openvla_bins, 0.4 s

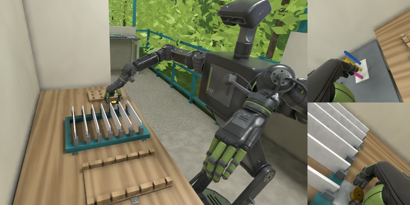R -241 0 1189, -6 90 43, -93 11 -36, 31, tips 16 25 124, 24 71 126, 6 70 125, -10 41 66, -22 39 60. L 170 143 485, -6 90 43, 80 -21 56, 96, tips 15 12 123, 21 -106 124, 4 -106 125, -13 -107 122, -28 -104 102. Base. Camera 1434, 7 -90 -43

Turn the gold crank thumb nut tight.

140 130 123 128 128 128 83 128 128 128 128 128 128 128 128 128 128 128 128 128 128 128 128 128 128 128 128 128 255 128 128 128 128 128 128 128 128 128 128 128 128 128 128 128 128 128 128
